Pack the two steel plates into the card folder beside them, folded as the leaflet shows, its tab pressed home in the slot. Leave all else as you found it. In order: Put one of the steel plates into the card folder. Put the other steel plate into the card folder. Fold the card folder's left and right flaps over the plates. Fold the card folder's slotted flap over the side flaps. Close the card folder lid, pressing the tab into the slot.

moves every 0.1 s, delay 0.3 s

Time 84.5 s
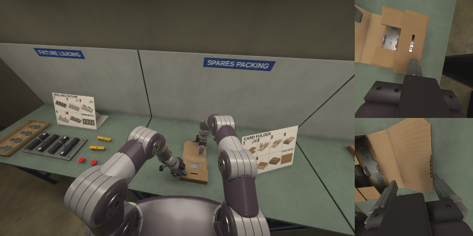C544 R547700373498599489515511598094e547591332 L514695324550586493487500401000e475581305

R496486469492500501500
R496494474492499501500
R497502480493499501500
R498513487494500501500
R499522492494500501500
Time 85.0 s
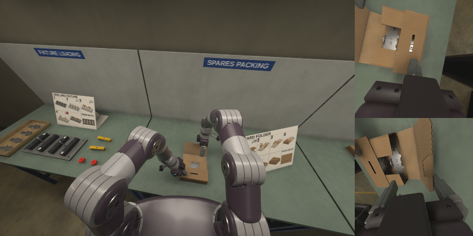C544 R545688362497598480515520597094e547579327 L514695324550586493487500401000e475581305

R500527495494500500500
R500526496494500500500
R500518496
R500509495
R499497491502500500500
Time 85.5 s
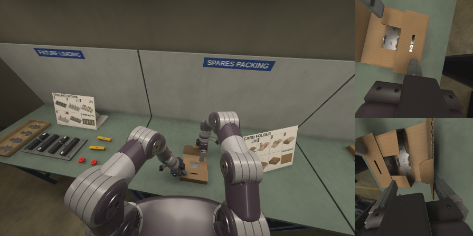C544 R544693355495595470514530594094e547585330 L514695324550586494487500401000e475581305

R498488485505500499500
R497484478507500499500
R497485472508500499500
R497489469509500498500
R497494468510500498500
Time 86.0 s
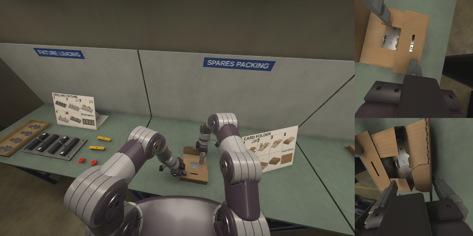C544 R544697353495595470514531594094e546584328 L514695324550586493487500401000e475581305

R496499469509499498500 L500503498
R497503471508500499500 L500503496
R497506473508500499500 L499503494
R498507475508500498500 L499503493
R499504483
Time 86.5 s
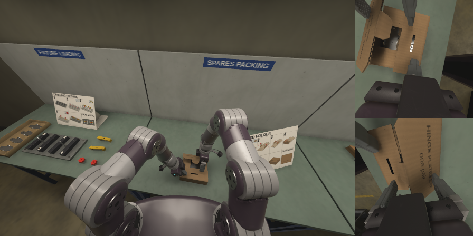C544 R542692338498599489515511598094e544570318 L515695324550586494487500401000e475581305

R499502492501500500500
hold
hold
L500503497
hold
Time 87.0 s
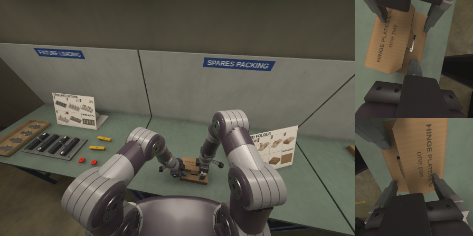C544 R540694329500600501515499599094e542568313 L514695323550586494488501401000e475581304

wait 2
R500500499 L500503498
R500501499
R500502499
R500503499
R500503499
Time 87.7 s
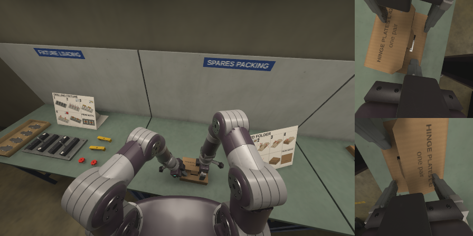C544 R540694329500600500514500599094e542568313 L514695323550586494488500401000e475580304

hold
R500502499
R500503499 L500503499
L500503500
R500503500 L500503501
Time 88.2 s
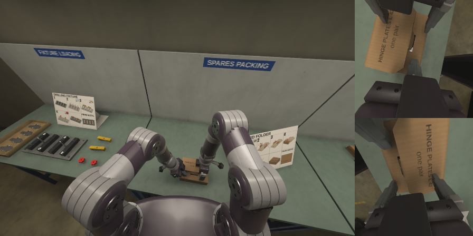C544 R540694329500600500515500599094e542569313 L514695323550586494488500401000e475581304

R500504500 L500503501
R500504500 L500503501
R500504500 L500503502
R501504500
R501504500
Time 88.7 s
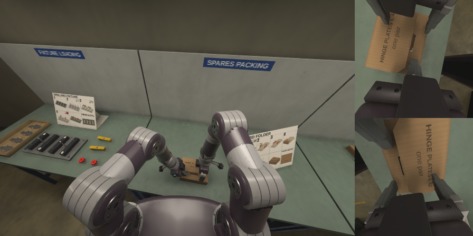C544 R540695329500600501515500599094e541570314 L514695323550586494488500401000e475581305

hold
hold
hold
hold
R500497500 L497498500
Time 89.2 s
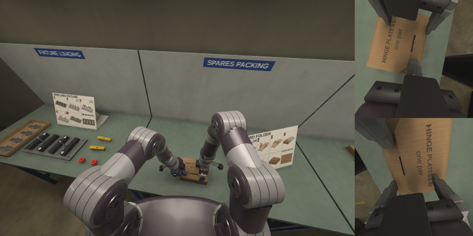C544 R540696328500600501514499599094e541570315 L515695324550586494487500401000e475581305

R500491500 L493492500
R501481500 L489482499
R501472496 L485472498500500500526
R502464492 L481465495
R504461489 L478461493500500500540
R505461489 L478461493500500500540
R505465490 L480464493500501500540
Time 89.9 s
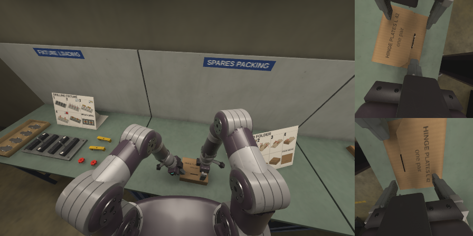C544 R541689327500600500515500599094e542564309 L510688323550586494488500401000e471574302

R504475493 L486474495499501501540
R502484496 L491484496499500501529
R501493498 L496492498
hold
hold
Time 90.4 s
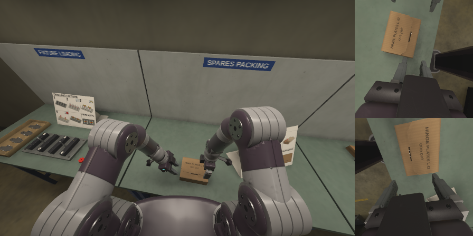C544 R543671323500600501515499599094e545550295 L500670321550586495488501401040e463559294

hold
R500499499
hold
L500500500
hold
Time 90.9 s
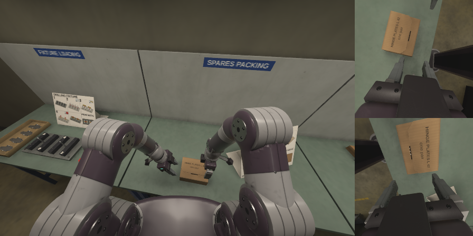C544 R543670323500600500515500599094e545549293 L499668320550587494488500401050e462558292

hold
hold
hold
hold
hold
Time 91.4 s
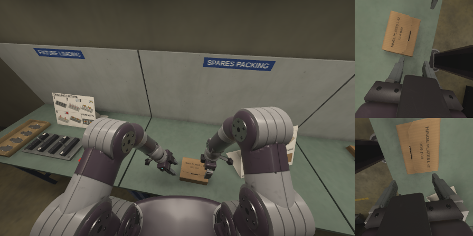C544 R543670323500600500515500599094e545549293 L499668321550587494488500401050e462558292

hold
hold
hold
hold
hold
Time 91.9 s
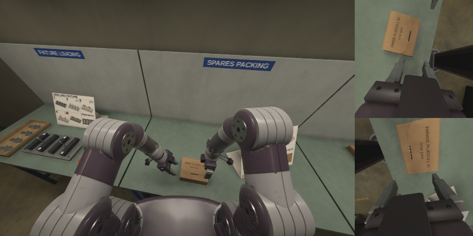C544 R543670323500600500515500599094e545549293 L499668321550587494488500401050e462558292

done
